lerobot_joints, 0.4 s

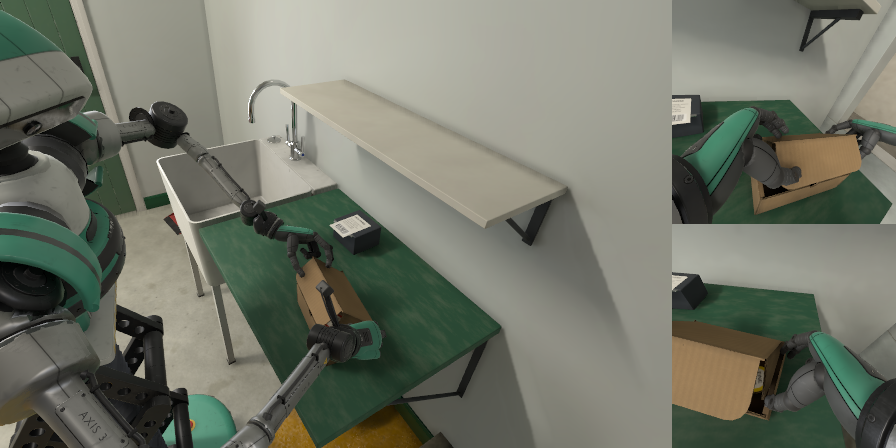R joints 42 57 -61 99 53 -36 60, 520 -176 87, 1 51 -86, 99 -10 -5, 71, tips 16 4 125, 24 89 126, 6 89 125, -10 40 66, -21 39 60. L joints 81 47 -115 104 145 18 -4, 500 11 151, 8 -81 -58, -99 0 -14, 57, tips 16 -10 124, 24 -82 125, 6 -82 126, -10 -40 66, -21 -40 60. Torso joints 370. Base. Camera 234 -643 807, 35 73 -59, 91 -41 5
{"right_j1.pos": 41.6, "right_j2.pos": 57.0, "right_j3.pos": -61.2, "right_j4.pos": 98.8, "right_j5.pos": 53.3, "right_j6.pos": -36.0, "right_j7.pos": 59.9, "right_grip.pos": 73, "right_thumb_x.pos": 16.1, "right_thumb_y.pos": 3.7, "right_thumb_z.pos": 124.9, "right_index_x.pos": 24.4, "right_index_y.pos": 89.3, "right_index_z.pos": 125.6, "right_middle_x.pos": 6.4, "right_middle_y.pos": 89.2, "right_middle_z.pos": 125.4, "right_ring_x.pos": -10.3, "right_ring_y.pos": 40.0, "right_ring_z.pos": 65.9, "right_little_x.pos": -21.4, "right_little_y.pos": 39.1, "right_little_z.pos": 59.8, "left_j1.pos": 80.9, "left_j2.pos": 47.2, "left_j3.pos": -114.6, "left_j4.pos": 104.1, "left_j5.pos": 145.1, "left_j6.pos": 17.8, "left_j7.pos": -3.6, "left_grip.pos": 59, "left_thumb_x.pos": 16.4, "left_thumb_y.pos": -10.0, "left_thumb_z.pos": 124.1, "left_index_x.pos": 23.8, "left_index_y.pos": -81.7, "left_index_z.pos": 124.9, "left_middle_x.pos": 5.9, "left_middle_y.pos": -82.2, "left_middle_z.pos": 125.7, "left_ring_x.pos": -9.7, "left_ring_y.pos": -40.1, "left_ring_z.pos": 66.1, "left_little_x.pos": -21.1, "left_little_y.pos": -39.5, "left_little_z.pos": 59.6, "t1.pos": 370.3, "forward.pos": 0.0, "left.pos": 0.0, "turn_left.pos": 0.0}

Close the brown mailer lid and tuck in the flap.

{"right_j1.pos": 41.1, "right_j2.pos": 56.3, "right_j3.pos": -61.5, "right_j4.pos": 98.1, "right_j5.pos": 51.9, "right_j6.pos": -35.8, "right_j7.pos": 60.6, "right_grip.pos": 55, "right_thumb_x.pos": 15.4, "right_thumb_y.pos": 13.3, "right_thumb_z.pos": 124.8, "right_index_x.pos": 23.7, "right_index_y.pos": 84.6, "right_index_z.pos": 126.0, "right_middle_x.pos": 6.3, "right_middle_y.pos": 84.6, "right_middle_z.pos": 125.4, "right_ring_x.pos": -10.3, "right_ring_y.pos": 40.5, "right_ring_z.pos": 63.4, "right_little_x.pos": -20.9, "right_little_y.pos": 39.1, "right_little_z.pos": 57.3, "left_j1.pos": 74.0, "left_j2.pos": 45.9, "left_j3.pos": -109.0, "left_j4.pos": 99.0, "left_j5.pos": 137.1, "left_j6.pos": 16.2, "left_j7.pos": -0.3, "left_grip.pos": 57, "left_thumb_x.pos": 14.3, "left_thumb_y.pos": -12.3, "left_thumb_z.pos": 124.0, "left_index_x.pos": 23.7, "left_index_y.pos": -81.8, "left_index_z.pos": 124.9, "left_middle_x.pos": 5.9, "left_middle_y.pos": -82.2, "left_middle_z.pos": 125.7, "left_ring_x.pos": -9.8, "left_ring_y.pos": -40.2, "left_ring_z.pos": 65.6, "left_little_x.pos": -21.7, "left_little_y.pos": -39.6, "left_little_z.pos": 59.2, "t1.pos": 369.9, "forward.pos": 0.1, "left.pos": 0.0, "turn_left.pos": 0.0}
